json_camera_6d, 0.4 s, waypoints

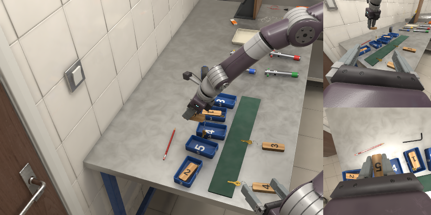R 100 19 1240, -37 51 78, 47 -62 63, 29. L 287 232 983, -37 -54 76, 92 -8 39, 94. Camera 993, -9 -75 -66
{"right": {"position": [0.100, 0.019, 1.240], "rotation": [-0.803, -0.596, 0.010, 0.468, -0.620, 0.629], "gripper": 0.029}, "left": {"position": [0.287, 0.232, 0.983], "rotation": [0.145, -0.841, -0.521, 0.918, -0.082, 0.388], "gripper": 0.094}}

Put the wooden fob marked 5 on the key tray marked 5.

{"right": {"position": [0.074, 0.040, 1.239], "rotation": [-0.778, -0.628, 0.004, 0.497, -0.612, 0.615], "gripper": 0.018}, "left": {"position": [0.287, 0.233, 0.983], "rotation": [0.147, -0.840, -0.522, 0.918, -0.081, 0.388], "gripper": 0.094}}
